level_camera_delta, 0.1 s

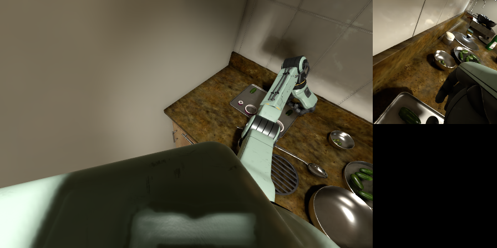R 568 604 473, 10 99 10, 73 0 -68, 15, tips 23 32 129, 23 81 130, 8 53 90, -13 48 79. Base. Head 76 58. Camera 1526, 0 85 53, 100 0 0

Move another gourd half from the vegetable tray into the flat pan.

R504508504502500498501t500500500i500500500m500500499r500500499 B500500500
